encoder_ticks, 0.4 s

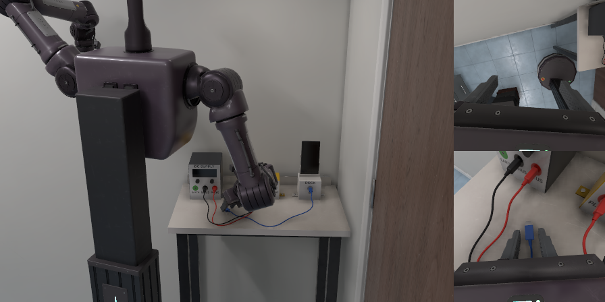R joints -6 21 -14 89 -48 -28 7, 437 -100 21, 34 55 -77, 85 -53 0, 31. L joints 4 138 -4 116 -66 43 122, 374 414 452, 0 0 -100, 0 -100 0, 110. Torso joints 866. Base. Camera -1119 -699 874, 87 34 -35, 35 -94 -1
1979,2290,1894,3065,1506,1729,2124,31,2097,3617,2000,3366,1299,2533,3432,110,866,0,0,2048

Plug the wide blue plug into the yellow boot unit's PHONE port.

1985,2286,1888,3048,1514,1733,2114,0,2097,3617,2000,3366,1299,2533,3432,110,866,0,0,2048
